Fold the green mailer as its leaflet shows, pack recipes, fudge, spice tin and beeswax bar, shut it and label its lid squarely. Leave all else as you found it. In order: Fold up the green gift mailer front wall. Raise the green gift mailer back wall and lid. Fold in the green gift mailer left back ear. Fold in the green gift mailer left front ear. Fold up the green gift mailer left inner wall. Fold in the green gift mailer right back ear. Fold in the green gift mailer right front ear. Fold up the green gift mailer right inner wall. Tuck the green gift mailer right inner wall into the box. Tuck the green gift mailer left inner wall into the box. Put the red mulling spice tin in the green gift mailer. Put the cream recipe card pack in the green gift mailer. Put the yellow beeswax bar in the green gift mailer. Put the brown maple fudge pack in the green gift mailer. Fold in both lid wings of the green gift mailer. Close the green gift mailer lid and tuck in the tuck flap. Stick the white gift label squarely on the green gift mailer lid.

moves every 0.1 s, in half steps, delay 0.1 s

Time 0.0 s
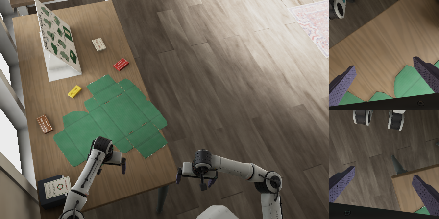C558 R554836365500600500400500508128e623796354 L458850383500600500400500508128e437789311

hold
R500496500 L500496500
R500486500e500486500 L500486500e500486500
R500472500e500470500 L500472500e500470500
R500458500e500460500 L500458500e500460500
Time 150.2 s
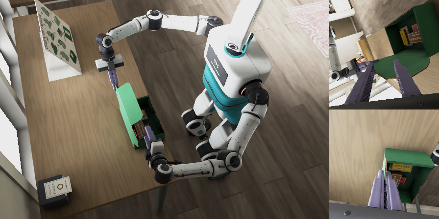C558 R459834487517590460594498535002e505781562 L501816416476542587490589455043e588804379

L497518478463538532500
L494520479461538533500
L491520477461540533500
L487520477461540533500
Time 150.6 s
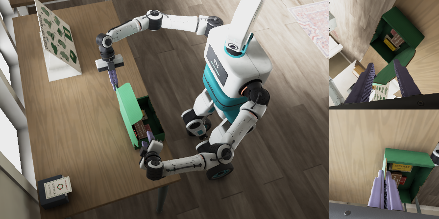C558 R459834487517590460594498535002e505781562 L501820411488561579456568441043e578796384

L482520480463540532500
L476520481463540532500
L474520481463538532500
L474520481464538534500e496482500
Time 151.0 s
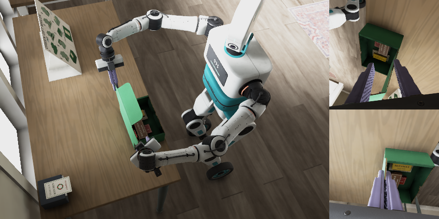C558 R459834487517590460594498535002e505781562 L497824407493578562425537445043e571789389

L472518481464540534500
L470516485465538532496
L472522515476524519500
L473526547491508507481
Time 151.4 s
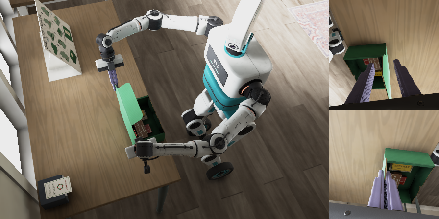C558 R459834487517590460594498535002e505781562 L491828404488589543407505464043e570786390

L473530565
L475532565500498500460
L485522544
L494510517
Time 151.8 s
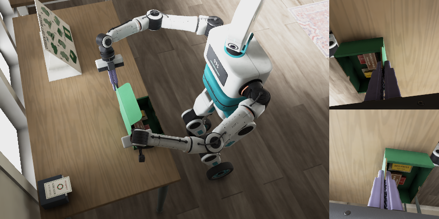C558 R459834488517590461594497535002e505781562 L486833416487590541407503465003e567791393

hold
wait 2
R509506495498524500500 L502508514502476502500
R518506496498550500500 L510506519500452502500
R526504495498558502500e513494581 L515506522500442502500e561522451
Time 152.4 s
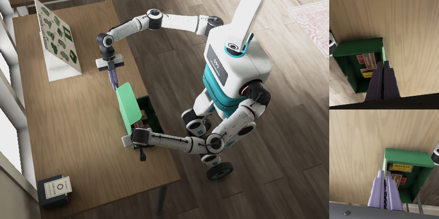C558 R459834488514590460596498528002e505781565 L486833416484590540410502457002e570792391

R523504493498558500500e513486563 L515506522502442502500e552510460
R523504489498560500500 L513504523502442502500
R521504490498560500500 L511504523502442500500
R521502488498558498500 L506504521502442500500
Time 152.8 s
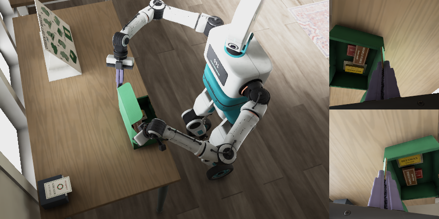C558 R464834488492590457599501484002e508779581 L490833419466590527437499422002e582795381

R518502486500556498500 L506504521502444500500
R518502486500556498500e498476484 L505504522502444500500
R518502486500556498500e497472476 L505504524502444500500
R517502486498556498500 L503504524502444500500
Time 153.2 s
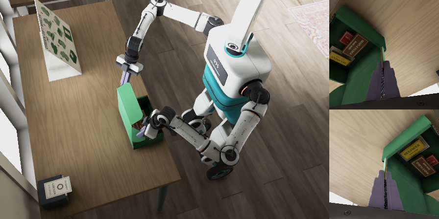C558 R467834486474589464582501443002e509775582 L491834423457590510476499403002e583795380

R516504484498558500500 L503504524502442502500
R516504484496558502500 L501506524502442504500
R517506486494554505500 L503506522501446506500
R519510490491546511500 L506510521500454514500
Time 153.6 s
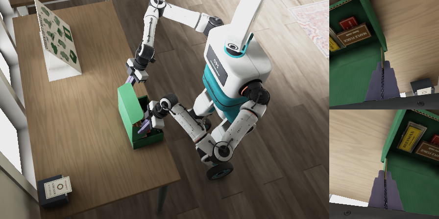C558 R471834483459588477549501413002e507771573 L492834427454588490521500402002e576795385

R522516495488538521500 L514516520495464525500
R529524505484522534500 L524526517490478537500e510530499
R532532512483510544500 L532532514485492546500e527538487
R532536514484502550500 L534538512482500550500e533550488
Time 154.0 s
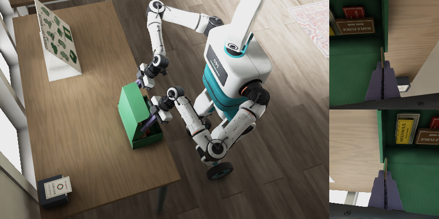C558 R476837482438577482524497403002e506772567 L495836431442577472547503412002e574799388

R530540513484498552500 L533542508480502551500e528556499
R526542513486496554500 L529544507478504551500e527560503
R523540511488496550500 L527544507477504547500e521558508
R517522504492498531500 L519528504487504530500
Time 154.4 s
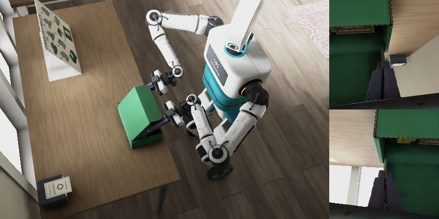C558 R483845485414543472527493404002e504784561 L502844434417543464543507410002e580811387

L508512501
R500498498 L502502500500500500500
hold
hold
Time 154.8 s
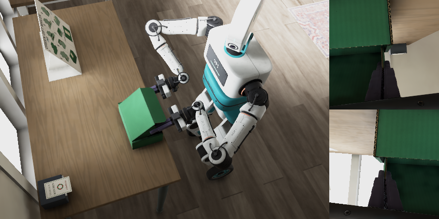C558 R485848486409529470529493405002e505791556 L504848434412529463540507409002e582815387

hold
hold
L500502502500500500520
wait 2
L500502500
R500500500500500502500
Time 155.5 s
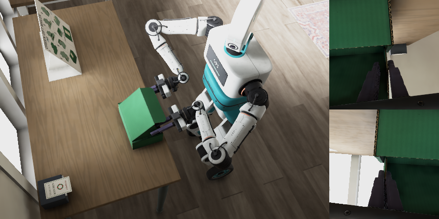C558 R485848486409530470529493405002e505790557 L504848435412529463540507409022e582816388

hold
L519502506497500508500
L550504518491500523500
L576504529489500525500e523564524
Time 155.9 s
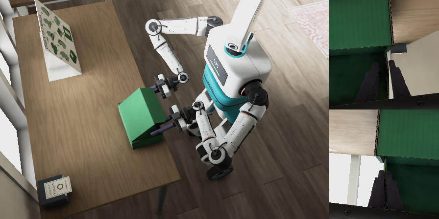C558 R485848486410530470530493405002e505790557 L506848435411527463540507409022e582817388

L582498533494500515500e537570524
L566496516e542552511
L536496494e538522494
L517498458e557496467
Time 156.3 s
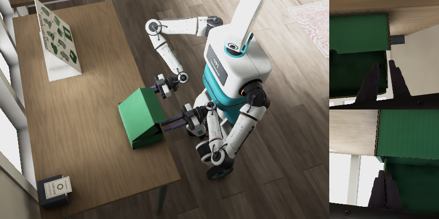C558 R485848486409530470530493405002e505790557 L521848441409515462539507408022e589829392

L515494420e596474439
L496498400498504496514
L458506400495514489500
L433512407492520481528
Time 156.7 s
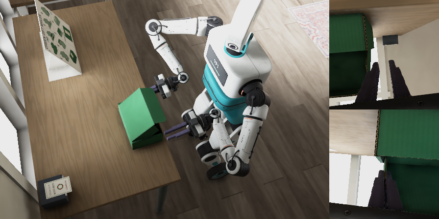C558 R485848486409530470530494405002e505790557 L524847426408515463538506408022e606823380

L427516408491520477500
L427516408493522477526
L427516408493522477500e528432481
L430512415491522477515
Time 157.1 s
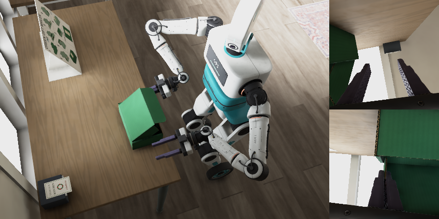C558 R485848486409530470530494405002e505790557 L508851406407527475524495403065e618805371

L435506429491522477500
L448492454493520477504
L464476488493520477500
L479458525492522479500
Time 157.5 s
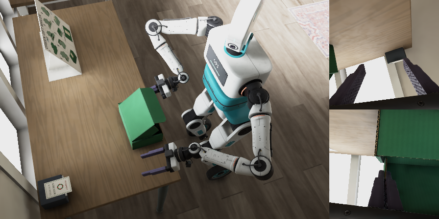C558 R485848486409530470530494405002e505790557 L495851390410542488507487401084e619795369

L495442557492522479500
L507432580491520477500e470422505
L513428591491520475500e465422510
L515428593491520477500e465428514
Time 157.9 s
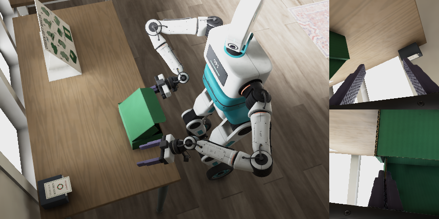C558 R485848486409530470530494405002e505790557 L493839401416555499489481402084e614781369

L517428597491522477500e462426520
L517426597491522477500
L515426595491522477500
L515426593491522477500
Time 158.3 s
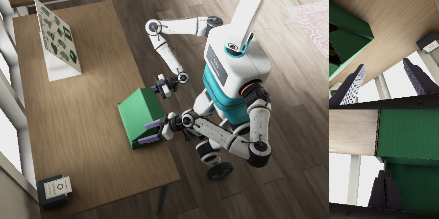C558 R485848486409530470530494405002e505790557 L496823421427568507470478407084e606765373

L517424595493520477500
L517424595493520477500
L517424595491522477500e449436560
L517424593491522477500
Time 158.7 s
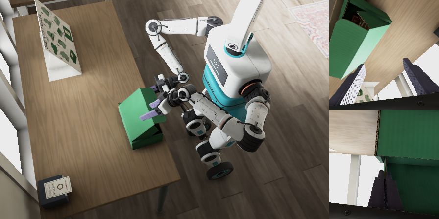C558 R485848486409530470530494405002e505790557 L500806441441580512452478415084e595751382

L517422593493520477500
L519424592494520479500
L519424590494522479500
L515438581492522479500e454466586
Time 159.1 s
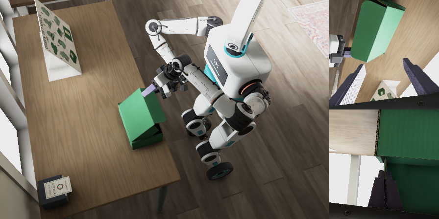C558 R485848486409530470530494405002e505790557 L504789462458590515436483425084e584740398

L512462565492520479500e459476581
L507496543492520479500
L502530520494520479500
L496564496494520479500
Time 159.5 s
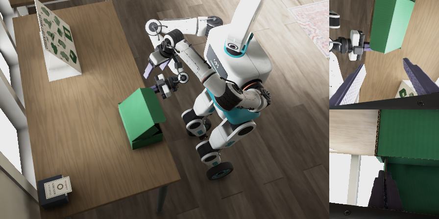C558 R485848486409530470530494405002e505790556 L506781476476596514423490437084e574735415

L493592475492520479500
L492610465492522479500e463550494
L491616461492522479500e466552498
L489616461492520479500e464558502
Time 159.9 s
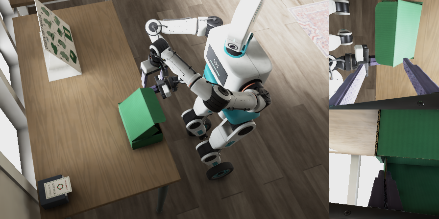C558 R485848486409530470530494405002e505790557 L505799472495599511413501451084e565744416

L489616461492520479500e463562508
L492608469492516485500
L496598484
R500498500500500502520 L500570496
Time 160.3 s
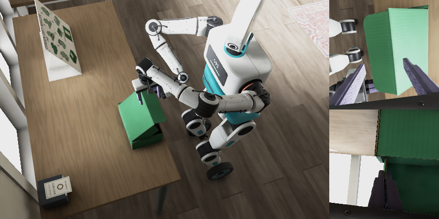C558 R485848486409530470530494405002e505790557 L503824464511599505408512464084e557757418

L500532500500500500500
hold
hold
hold
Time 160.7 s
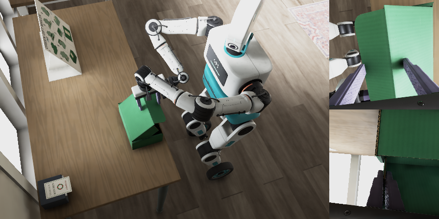C558 R485848486409530470530494405017e505790557 L503833464512599504408513464084e556762417

hold
R513502505497500506500
R536504514494500517500e507556489
R553506520491500523500e517604508
